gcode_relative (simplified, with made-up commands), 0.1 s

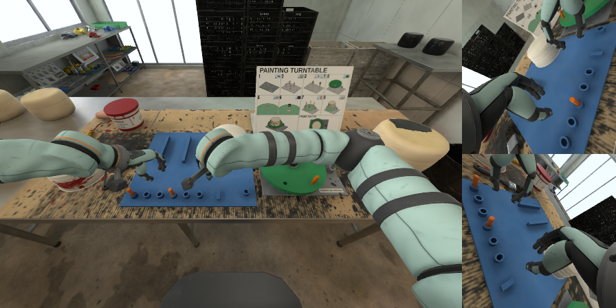R 422 77 975, 1 0 -100, 88 47 1, 28, tips 12 19 105, 20 60 105, 5 59 105. L 421 231 975, 2 -2 -100, -88 47 -2, 28, tips 13 -19 105, 20 -60 106, 6 -60 105. Base. Head 0 40. Camera 146 2 1363, 67 0 -74, 0 -100 0

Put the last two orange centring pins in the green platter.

T1 G91 G1 X-5.7 Y25.7 Z-1.2 A0.0 B0.0 C0.0 S28.1
T2 G91 G1 X-5.1 Y22.5 Z-1.8 A0.1 B0.3 C0.4 S28.0
